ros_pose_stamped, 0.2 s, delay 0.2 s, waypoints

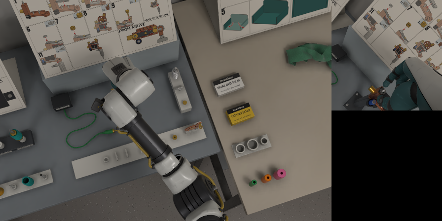R 581 -435 215, 0 0 -100, 96 -28 0, 9, tips 16 29 125, 16 62 125, 7 45 64, -10 43 57, -22 41 51. Base. Camera 200 -209 1327, 19 -22 -96, -75 -66 0
pose: {position: {x: 0.5806, y: -0.4355, z: 0.2147}, orientation: {x: 0.800, y: 0.600, z: 0.000, w: 0.000}}
gripper: {position: 0.0093}
thumb: {thumb_x: 0.0158, thumb_y: 0.0290, thumb_z: 0.1246}
index: {index_x: 0.0160, index_y: 0.0622, index_z: 0.1250}
middle: {middle_x: 0.0067, middle_y: 0.0445, middle_z: 0.0639}
ring: {ring_x: -0.0099, ring_y: 0.0425, ring_z: 0.0571}
little: {little_x: -0.0220, little_y: 0.0409, little_z: 0.0513}
base: {forward: 0.0000, left: 0.0000, turn_left: 0.000}

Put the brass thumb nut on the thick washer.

pose: {position: {x: 0.5806, y: -0.4355, z: 0.2247}, orientation: {x: 0.801, y: 0.599, z: 0.001, w: 0.001}}
gripper: {position: 0.0105}
thumb: {thumb_x: 0.0153, thumb_y: 0.0282, thumb_z: 0.1246}
index: {index_x: 0.0154, index_y: 0.0658, index_z: 0.1248}
middle: {middle_x: 0.0068, middle_y: 0.0428, middle_z: 0.0704}
ring: {ring_x: -0.0099, ring_y: 0.0397, ring_z: 0.0639}
little: {little_x: -0.0211, little_y: 0.0397, little_z: 0.0571}
base: {forward: 0.0000, left: -0.0001, turn_left: 0.000}
